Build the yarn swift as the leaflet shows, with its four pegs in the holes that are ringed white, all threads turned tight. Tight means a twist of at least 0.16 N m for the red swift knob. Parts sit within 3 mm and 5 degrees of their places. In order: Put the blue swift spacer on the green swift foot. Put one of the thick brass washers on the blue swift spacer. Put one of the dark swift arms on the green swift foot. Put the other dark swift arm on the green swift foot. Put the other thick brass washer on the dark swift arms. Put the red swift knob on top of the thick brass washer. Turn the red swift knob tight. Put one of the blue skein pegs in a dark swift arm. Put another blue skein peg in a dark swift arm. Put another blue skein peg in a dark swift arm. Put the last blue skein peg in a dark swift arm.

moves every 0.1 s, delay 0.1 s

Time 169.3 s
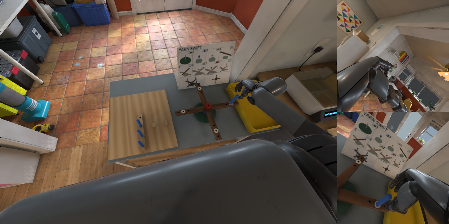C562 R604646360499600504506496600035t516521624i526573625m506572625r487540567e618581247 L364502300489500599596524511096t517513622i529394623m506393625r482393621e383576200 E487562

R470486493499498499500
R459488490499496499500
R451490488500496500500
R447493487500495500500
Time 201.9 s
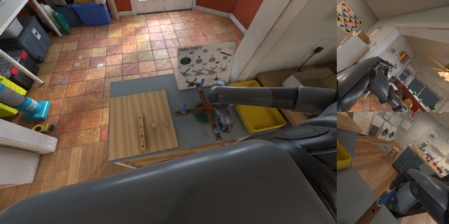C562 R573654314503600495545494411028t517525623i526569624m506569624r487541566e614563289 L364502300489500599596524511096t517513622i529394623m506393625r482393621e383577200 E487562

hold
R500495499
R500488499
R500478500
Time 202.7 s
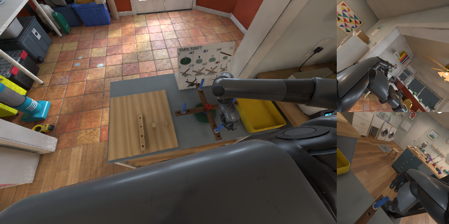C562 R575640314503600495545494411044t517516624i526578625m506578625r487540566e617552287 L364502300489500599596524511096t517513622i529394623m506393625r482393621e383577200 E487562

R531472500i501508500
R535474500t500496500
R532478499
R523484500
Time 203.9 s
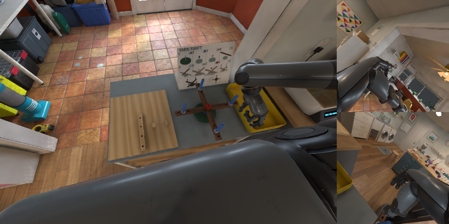C562 R592626313503600495545494411061t516508624i527586625m506586625r487540566e619531278 L364502300489500599596524511096t517513622i529394623m506393625r482393621e383577200 E487562

hold
hold
hold
hold
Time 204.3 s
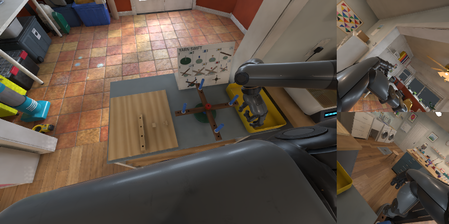C562 R592626313503600495545494411061t516508624i527586625m506586625r487540566e619531278 L364502300489500599596524511096t517513622i529394623m506393625r482393621e383577200 E487562

done
